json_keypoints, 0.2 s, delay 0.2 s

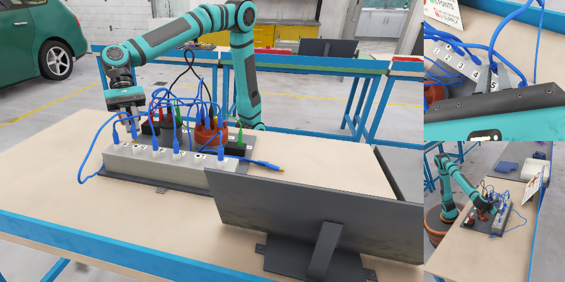R 766 -215 152, 53 52 -67, 69 -72 0, 14. Base. Camera 1303 220 485, -81 -29 -50, -34 94 0
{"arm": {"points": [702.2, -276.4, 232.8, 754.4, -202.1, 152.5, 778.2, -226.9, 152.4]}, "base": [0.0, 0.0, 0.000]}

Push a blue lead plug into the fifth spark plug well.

{"arm": {"points": [701.9, -276.4, 226.0, 759.8, -206.8, 146.6, 774.0, -221.6, 146.6]}, "base": [0.0, 0.1, 0.000]}
